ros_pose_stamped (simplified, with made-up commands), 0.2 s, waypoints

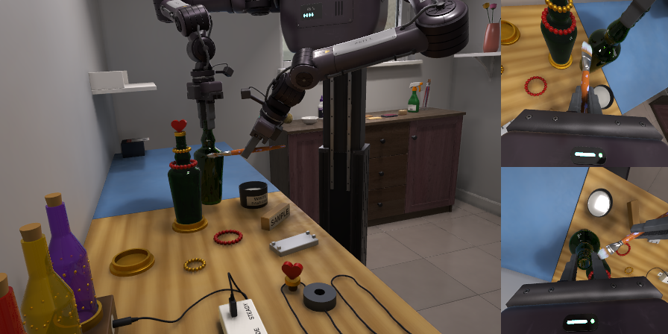R 330 -290 266, 0 0 -100, 32 95 -1, 26. L 345 -155 196, 1 -61 -79, -94 -28 20, 10. Base. Camera 1203 327 429, -84 -47 -27, -47 88 -6
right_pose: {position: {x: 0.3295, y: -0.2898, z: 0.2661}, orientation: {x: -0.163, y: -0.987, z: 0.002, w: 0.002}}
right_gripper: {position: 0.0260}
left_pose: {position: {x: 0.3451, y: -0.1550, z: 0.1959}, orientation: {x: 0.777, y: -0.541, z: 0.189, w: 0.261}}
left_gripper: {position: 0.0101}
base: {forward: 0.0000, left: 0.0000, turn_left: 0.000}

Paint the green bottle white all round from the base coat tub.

right_pose: {position: {x: 0.3296, y: -0.2889, z: 0.2683}, orientation: {x: -0.072, y: -0.997, z: -0.002, w: 0.000}}
right_gripper: {position: 0.0000}
left_pose: {position: {x: 0.3440, y: -0.1556, z: 0.2002}, orientation: {x: 0.776, y: -0.543, z: 0.187, w: 0.261}}
left_gripper: {position: 0.0000}
base: {forward: 0.0000, left: 0.0001, turn_left: 0.000}
